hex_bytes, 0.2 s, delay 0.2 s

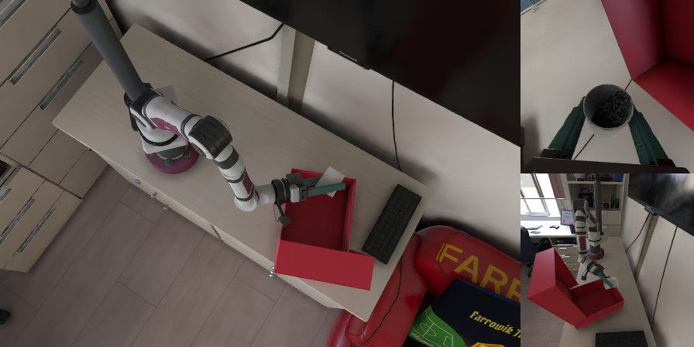R 199 1079 303, 96 18 21, -27 79 55, 52. Camera 2006, 0 96 29, 100 0 0

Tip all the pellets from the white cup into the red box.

7E37B07D58797E794B67A
